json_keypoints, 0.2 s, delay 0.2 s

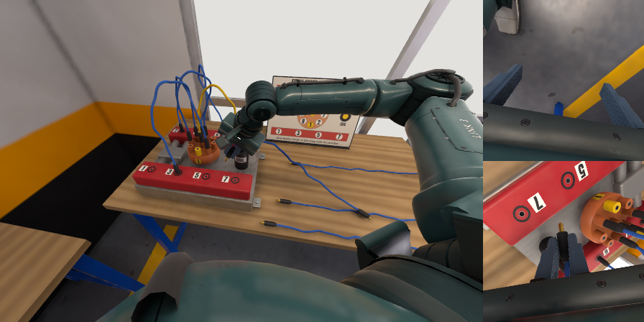R 477 -128 1000, 41 22 -89, 62 65 44, 14. L 54 376 425, -1 -2 -100, 1 100 -2, 110. Base. Head -20 43. Camera 107 -29 1319, 69 -25 -68, -34 -94 0
{"right": {"points": [428.1, -154.6, 1106.5, 466.4, -139.5, 992.4, 487.5, -117.2, 1007.7]}, "left": {"points": [54.5, 377.7, 544.9, 54.1, 440.8, 423.9, 52.9, 310.8, 426.0]}, "base": [0.0, 0.0, 0.000], "head": [-0.350, 0.750]}

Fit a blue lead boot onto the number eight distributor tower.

{"right": {"points": [469.2, -62.9, 1112.8, 533.8, -61.9, 1011.2, 539.3, -43.2, 1016.9]}, "left": {"points": [54.4, 377.7, 544.8, 54.1, 440.8, 423.8, 52.9, 310.8, 425.9]}, "base": [0.1, 0.0, 0.000]}
